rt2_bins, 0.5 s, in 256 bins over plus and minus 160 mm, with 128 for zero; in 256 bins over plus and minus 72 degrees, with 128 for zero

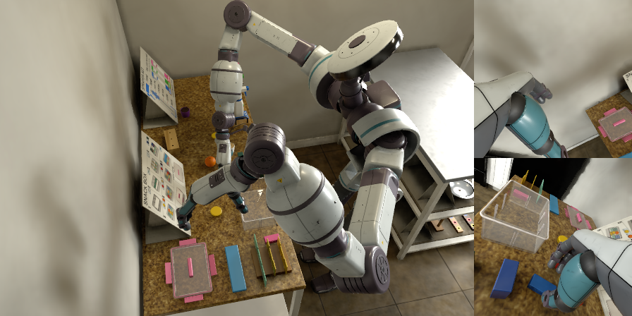R 543 -170 62, 0 0 -100, 34 94 0, 47, tips 21 24 153, 34 91 154, 9 91 155. L 664 447 633, 0 0 -100, -100 0 0, 119, tips 21 14 152, 30 -130 154, 6 -130 154. Base. Camera 703 981 1398, -12 -67 -73, -98 21 -3

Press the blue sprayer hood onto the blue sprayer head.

0 128 128 119 128 129 127 155 128 128 128 128 128 128 128 128 128 128 128 128 128 128 128 0 128 128 128 128 128 128 128 128 128 128 128 128
